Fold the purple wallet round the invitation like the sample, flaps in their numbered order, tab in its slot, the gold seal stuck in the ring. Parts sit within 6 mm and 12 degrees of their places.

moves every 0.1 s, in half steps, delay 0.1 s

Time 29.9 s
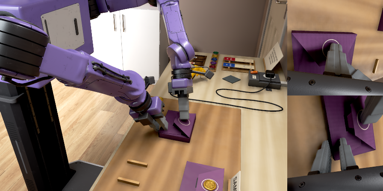C529 R511625422546584527587462470021e443531353 L530620426504589454461459417000e514534525

L500514500
R498508499 L500512500
R500506500 L500510500
R503504499 L503508499
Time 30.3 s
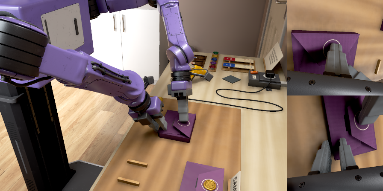C529 R510625422546585527587462470021e443531353 L529622426504588454461459418000e514535525

R505502499
R507502497
R507502497 L503502499
R507500497 L503502499
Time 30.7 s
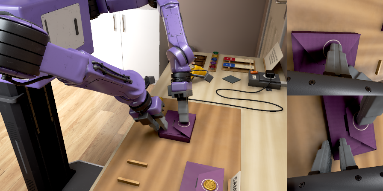C529 R511625422546585527588463470020e444530353 L530622426504589454461459417000e514535524

R504496498
hold
hold
hold
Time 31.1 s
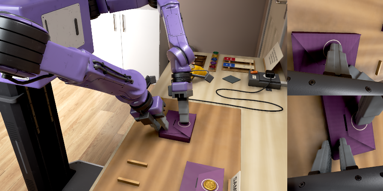C529 R511624422545585527588463470020e443530353 L530623426504589454462459417000e514535524

hold
hold
R499500502
hold
